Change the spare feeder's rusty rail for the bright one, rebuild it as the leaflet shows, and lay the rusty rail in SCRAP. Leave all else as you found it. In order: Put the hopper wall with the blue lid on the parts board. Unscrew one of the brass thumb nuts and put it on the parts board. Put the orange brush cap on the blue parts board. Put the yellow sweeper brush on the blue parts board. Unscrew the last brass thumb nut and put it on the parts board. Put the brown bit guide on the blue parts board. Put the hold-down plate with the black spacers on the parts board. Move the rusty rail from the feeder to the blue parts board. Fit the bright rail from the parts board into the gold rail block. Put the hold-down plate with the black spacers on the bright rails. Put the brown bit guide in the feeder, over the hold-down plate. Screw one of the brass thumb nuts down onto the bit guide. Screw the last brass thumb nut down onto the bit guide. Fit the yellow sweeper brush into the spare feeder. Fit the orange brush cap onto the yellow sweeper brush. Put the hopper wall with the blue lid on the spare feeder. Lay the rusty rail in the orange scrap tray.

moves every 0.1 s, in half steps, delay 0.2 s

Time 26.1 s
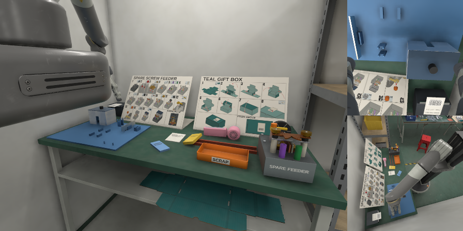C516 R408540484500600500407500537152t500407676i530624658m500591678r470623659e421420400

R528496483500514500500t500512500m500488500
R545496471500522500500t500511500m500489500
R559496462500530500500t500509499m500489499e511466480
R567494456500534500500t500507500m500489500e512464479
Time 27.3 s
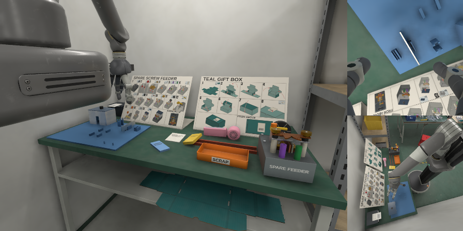C516 R443537461500600500447500585095t500434676i530624657m500553678r470622660e431401388

R570494454499536499500t500509500m500488500
R569496455499536499500t500510500m500488500
R570494456500536500500t500509500m500488500
R571494455500536500500t500511500m500489500
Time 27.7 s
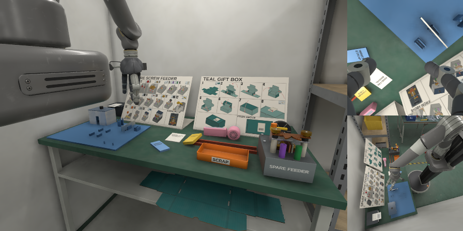C516 R458536451501600500472500596071t500444676i530624657m500539678r470622660e435397384

R570494454499534499500t500512500m500494500
R570496454497534500500t500512500m500496500
R569496455500536500500t500512500
R571494455500536500500t500512500
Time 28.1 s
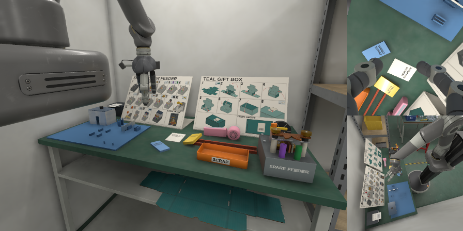C516 R472535442501600500496500600050t500454676i530624657m500528678r470622660e439394382

R570494454500536500500t500501499m500498499
R569496455499536499500t500504498i500498502m500491497r500501499e515498496
R570498454499536499500t500506500i500501500m500500499r500503497e516502498
R569498455500536500500t500504501m500502501e523502500
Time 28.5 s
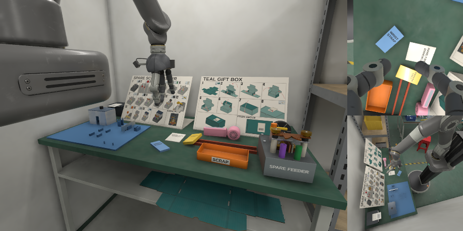C516 R488534432500600500524500597037t500466676i530624657m500526678r470622660e445392379

R571498455500538500500t500503501
R571500455500538500500t500501500m500498500r500503497
R569500455500538500500t500503500m500501500r500505496
R570500454499536499500
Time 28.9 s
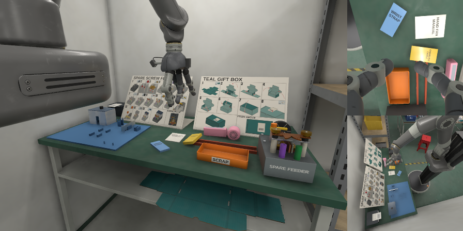C516 R505533420500600500554500584033t500469676i530624658m500525678r470621660e452393379

R570500454499536499500t500502500r500504496
R570500454500538500500r500501499
R571498455500538500500
R570498456500538500500
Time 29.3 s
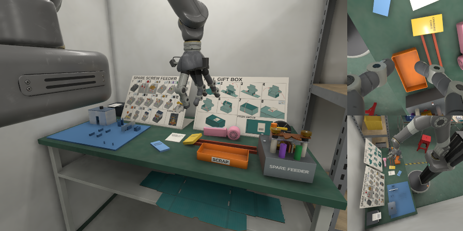C516 R519533411500600500574500568031t500472676i530624658m500526678r470625657e457394379

R569500455501538499500e530518512
R570500454501536499500e531520511
R571500455499536499500e537520508
R570500454499538499500e540520508
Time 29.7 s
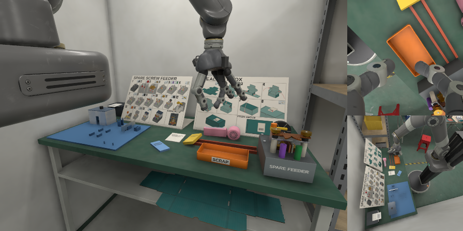C516 R534533401500600500590500543031t500472676i530623658m500526678r470625657e465397381

R570500454500538500500e541522506
R570500454500538500500e544526506
R569502455501538499500e543526505
R570504456501538499500
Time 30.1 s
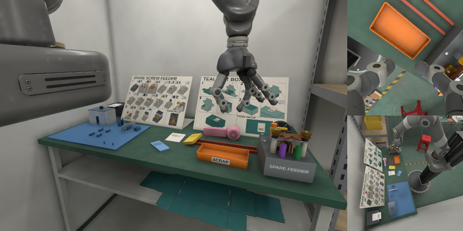C516 R550533390500600500599500515031t500472676i530623658m500526678r470625657e474402382

R569508455499536499500
R564510459499534499500
R557510464501530499500
R543506472501524499500
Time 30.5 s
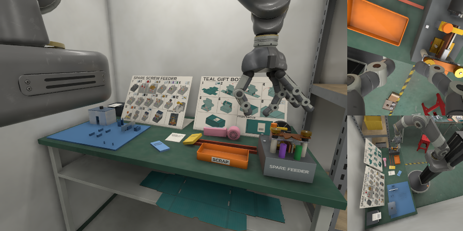C516 R565534380500600499599500486031t500472676i530623658m500526678r470625657e484409383

R529504478501516499500
R515502490500508497500
hold
R500500500500500500500
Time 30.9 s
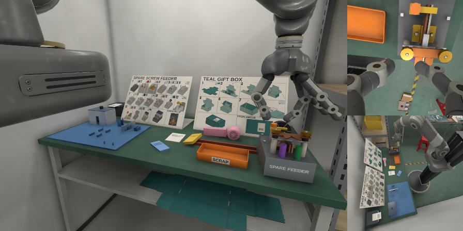C516 R576536373500600500594500466031t500472676i530623658m500526678r470625657e493415383

hold
hold
R499518504
R499534510
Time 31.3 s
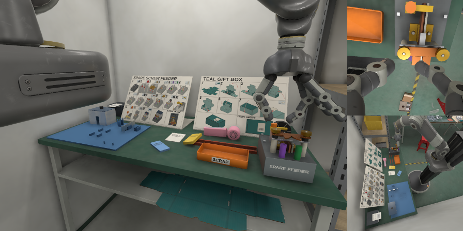C516 R576536373500600500594500466031t500472676i530623658m500526678r470625657e493415383

R500538508
R501532504
R500520500
R499512499
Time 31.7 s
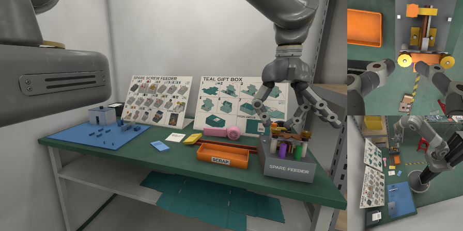C516 R576542374500600500594500466031t500472676i530623658m500526678r470625657e495418384

hold
hold
hold
R501502501
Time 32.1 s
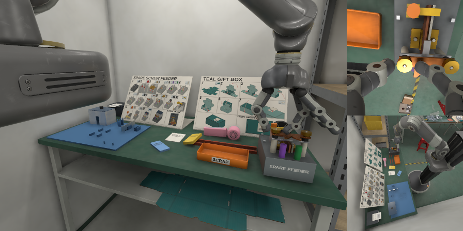C516 R576545374500600500594500466031t500472676i530623658m500526678r470625657e496420384

R501504501
Rm500501501
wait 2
R499498501500502500500
R499494501500506500500
